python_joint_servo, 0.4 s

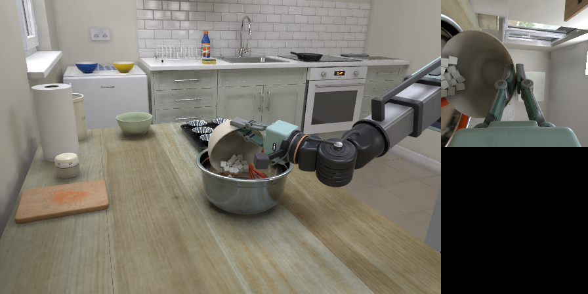R joints -13 72 71 82 -103 -74 12, 738 -59 211, 53 -84 11, 7 18 98, 5. Torso joints 666. Camera 1027 605 428, -33 -88 -35, -94 34 2
arm.servo_j([-0.229, 1.254, 0.071, 0.082, -1.791, -1.295, 0.210])
arm.gripper.move(0.005)
torso.move(0.666)

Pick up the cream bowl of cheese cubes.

arm.servo_j([-0.250, 1.196, 0.079, 0.090, -1.929, -1.372, 0.216])
arm.gripper.move(0.000)
